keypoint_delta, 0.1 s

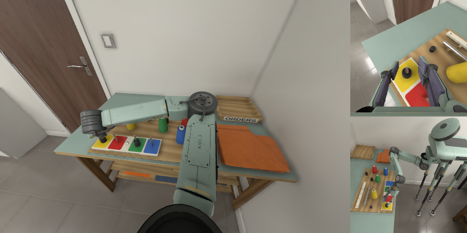R -385 440 406, -48 73 49, 71 -2 71, 48. Base. Camera 1311, 0 64 77, 100 0 0

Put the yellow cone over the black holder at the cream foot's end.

R518459516487496496517496516 B500500500
